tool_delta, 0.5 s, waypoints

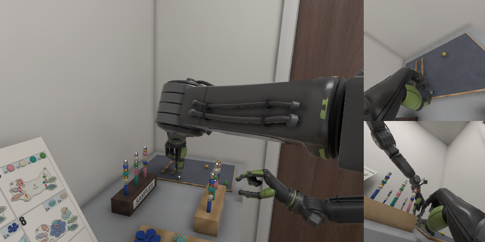R 200 345 650, -95 26 20, -21 -95 23, 15, tips 15 26 125, 15 68 125, 7 43 74, -10 40 66, -22 39 60. L 2 346 773, 0 100 -1, 4 -1 -100, 20, tips 15 -29 125, 24 -64 125, 6 -65 126, -10 -40 66, -21 -39 60. Base. Camera 404, 1 21 98, 100 -3 0

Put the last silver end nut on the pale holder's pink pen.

R500500500500500500499t500500500i500501501r500500500l500500500 L499492538500500500501t500501500i500499500m500500500r500500500l500500500 B500500500
